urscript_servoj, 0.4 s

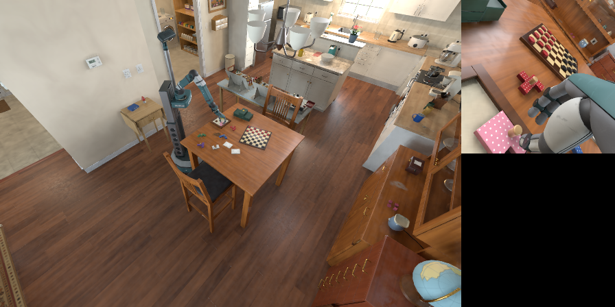R joints 27 38 113 -11 -4, 569 -242 63, 2 -6 -100, 92 -40 4, 25, tips 15 27 125, 24 67 126, 7 66 126. Torso joints 831. Base. Camera 741 -1996 1535, -3 65 -76, 100 5 1
servoj([0.4672, 0.6608, 1.9773, -0.1857, -0.0677])
rq_move(189)
set_thumb([0.015, 0.027, 0.125])
set_index([0.024, 0.067, 0.126])
set_middle([0.007, 0.066, 0.126])
set_torso([0.831])
set_base([0.000, 0.000, 0.0000])

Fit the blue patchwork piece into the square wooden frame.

servoj([0.5797, 0.7434, 1.7251, 0.0020, -0.0321])
set_thumb([0.015, 0.026, 0.125])
set_base([0.000, 0.000, -0.0002])
